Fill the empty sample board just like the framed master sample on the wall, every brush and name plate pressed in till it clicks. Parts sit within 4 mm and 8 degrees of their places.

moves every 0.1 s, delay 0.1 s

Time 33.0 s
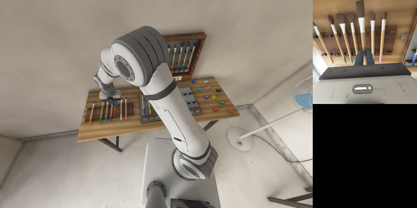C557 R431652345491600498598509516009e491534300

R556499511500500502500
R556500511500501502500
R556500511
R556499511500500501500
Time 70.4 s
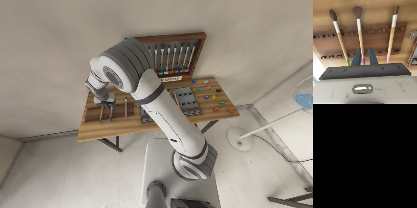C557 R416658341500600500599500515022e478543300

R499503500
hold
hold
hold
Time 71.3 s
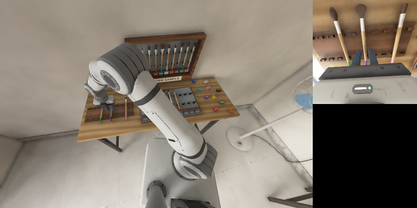C557 R416663341500600500599500515022e477545301

R501513500
R500509500
R500504500
hold
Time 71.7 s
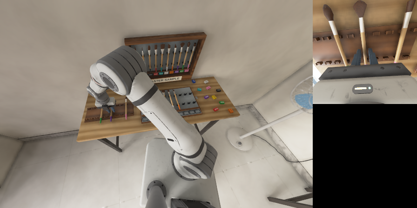C557 R416666341500600500599500515022e475547302

hold
R500499500500499500478
hold
R500500500
hold
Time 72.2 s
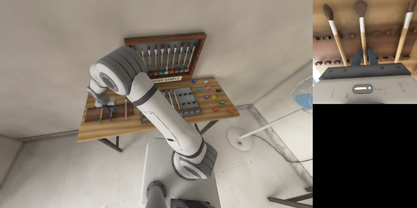C557 R416666341500600500599500516022e475547302

hold
hold
hold
hold
hold
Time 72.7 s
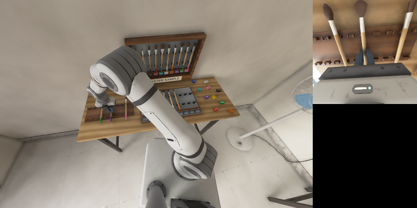C557 R416666341500600500599500516010e475547302

hold
R500495500
R500490500
R502483500
R505479501
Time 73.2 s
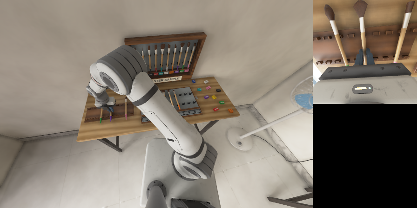C557 R416663341500600500599500516009e477545301

R516477503500500501500
R527477505
R542481508500500502500
R550487510500500502500
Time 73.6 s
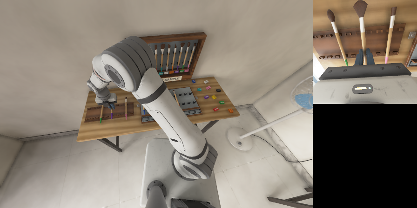C557 R427653343498600500599502516009e486537299

R555493511499500502500
R556497511499500502500
R556500511
R556500510500501502500
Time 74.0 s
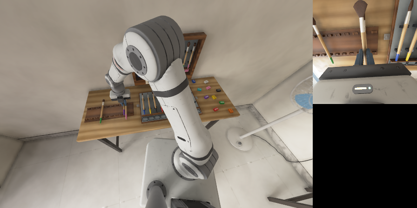C557 R447652347495600499599505516009e500529299

R556500510500500502500
R556500511500500502500
R556500511500500502500
R556500511
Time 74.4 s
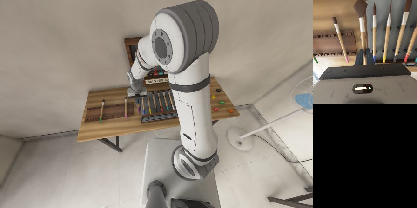C557 R473652352491600499598509516009e513525299

R556499511500500502500
R556500511499500502500
R556500511499500502500
R556500511500500501500
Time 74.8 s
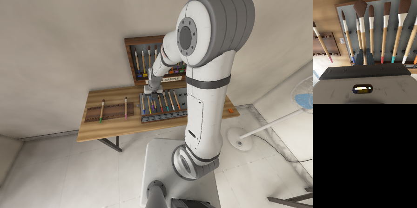C557 R497652357487599498598513516009e524523300

R556500511500500501500
R556500511500500502500
R555501512500500502500
R555503512500500502500
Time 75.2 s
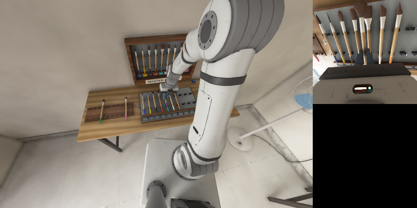C557 R520652361484599498597516516009e534523302

R554506512499500501500
R551508511499500501500
R541509509500500501500
R529509506
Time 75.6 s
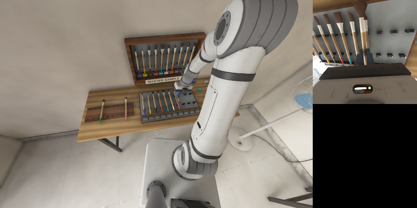C557 R541655365481598497597519516009e543526307

R515507503500500500500
R506505502
hold
R500501500
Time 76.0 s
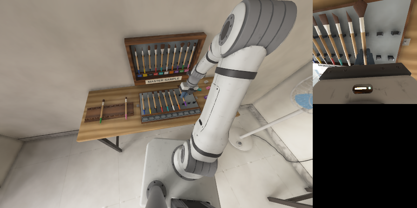C557 R545657367481598497597519516009e546528310

hold
hold
R500505498
R500510496
R500513496
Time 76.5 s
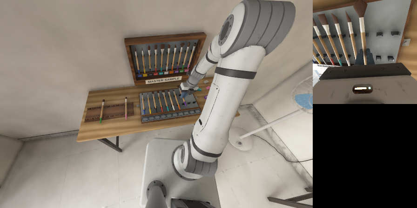C557 R545659366481598497597519516009e546528311

R500511498
R501510499
R501508499
R500507500
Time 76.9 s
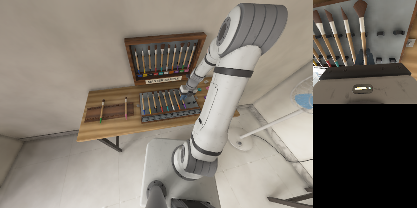C557 R545663365481598497597519516009e547530314

R500506500
R500507500
hold
hold
